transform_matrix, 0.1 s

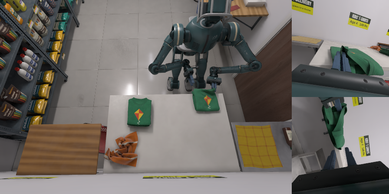R 375 -76 12, 99 17 0, 0 0 100, 30. L 456 82 38, 97 -21 14, -20 -98 -3, 4. Base. Camera 1002 -456 1182, -40 -1 -92, 1 100 -2
right matrix: -0.169 -0.004 0.986 0.375 0.986 0.003 0.169 -0.076 -0.004 1.000 0.003 0.012; gripper: 0.030
left matrix: -0.143 -0.204 0.968 0.456 -0.002 -0.978 -0.207 0.082 0.990 -0.032 0.139 0.038; gripper: 0.004
base: 0.000 0.000 0.000

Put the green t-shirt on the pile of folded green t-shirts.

right matrix: -0.169 -0.002 0.986 0.374 0.986 0.002 0.169 -0.077 -0.002 1.000 0.001 0.012; gripper: 0.050
left gripper: 0.005
